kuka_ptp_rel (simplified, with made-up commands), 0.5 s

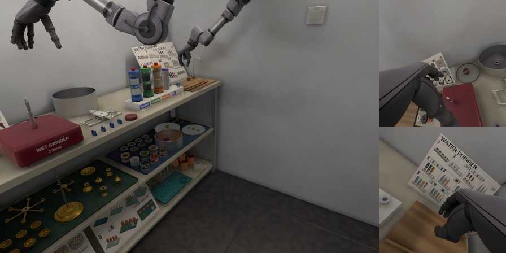R joints -49 47 97 -13 -24 81, 230 -535 971, 0 0 -100, 89 -46 -1, 28, tips 15 26 124, 22 68 125, 5 69 125, -11 40 66, -27 37 59. L joints 19 3 107 3 -89 1, 553 285 1184, 0 0 -100, -100 0 0, 96, tips 15 12 123, 26 -105 124, 5 -106 125, -16 -106 122, -40 -102 103. Torso joints 716. Base. Camera -79 1014 1252, 17 -89 -42, -98 -17 -3

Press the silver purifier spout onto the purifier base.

R: PTP_REL {A1 -7.33, A2 17.49, A3 -2.93, A4 11.40, A5 -12.72, A6 35.45}
R: GRIP(32.8)
R: SET_thumb({thumb_x 0.1, thumb_y -4.6, thumb_z 1.0})
R: SET_index({index_x -0.3, index_y 3.0, index_z 0.0})
R: SET_middle({middle_x 0.0, middle_y 2.5, middle_z 0.0})
L: PTP_REL {A1 -0.01, A2 0.05, A3 0.04, A4 0.04, A5 -0.04, A6 0.01}
